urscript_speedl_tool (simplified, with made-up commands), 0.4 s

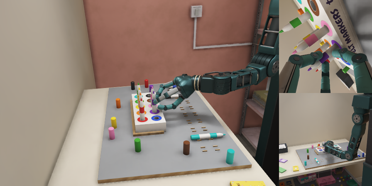R 51 394 787, -89 45 -9, 30 42 -86, 24, tips 0 -16 153, 22 13 153, -17 10 155. Camera 498, -2 41 91, 100 6 0

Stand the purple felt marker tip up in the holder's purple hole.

speedl(in_tool([0.005, 0.003, -0.030, 0.00, 0.00, 0.00]), a=5)
rq_move(188)
set_thumb([0.000, -0.022, 0.001])
set_index([0.006, 0.003, 0.000])
set_middle([-0.016, 0.010, -0.003])
